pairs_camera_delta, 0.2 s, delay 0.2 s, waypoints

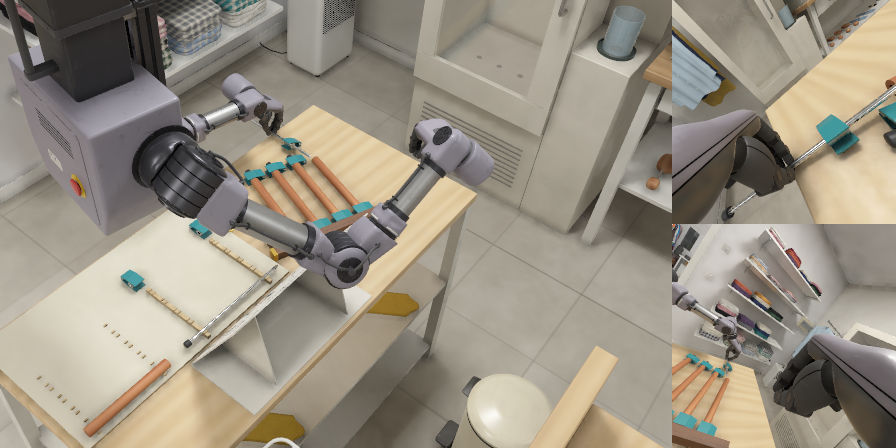R 179 -167 1667, -23 25 94, -29 -94 18, 0, tips 14 40 124, 21 50 125, 5 50 124, -12 41 60, -27 39 55. L -191 -277 2188, -5 66 75, -68 52 -51, 2, tips 15 -38 124, 21 -55 125, 5 -55 125, -12 -43 56, -28 -41 51. Base. Camera 2231, 5 -68 -73

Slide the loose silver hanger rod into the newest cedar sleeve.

R: position x=+0 y=+0 z=+1 grip=+1 thumb thumb_x=+2 thumb_y=+4 thumb_z=-1 index index_x=+0 index_y=-2 index_z=-1 middle middle_x=+0 middle_y=+0 middle_z=+0 ring ring_x=+0 ring_y=-1 ring_z=-1 little little_x=+0 little_y=+0 little_z=-1 | L: position x=+15 y=-14 z=+14 rotation rx=+0.6 ry=+1.3 rz=+1.6 grip=-2 thumb thumb_x=+3 thumb_y=-16 thumb_z=-6 index index_x=-1 index_y=+12 index_z=-5 middle middle_x=+0 middle_y=+5 middle_z=-2 ring ring_x=+0 ring_y=+0 ring_z=+0 little little_x=+0 little_y=+0 little_z=+0 | base forward=+0 left=+0 turn_left=+0.0
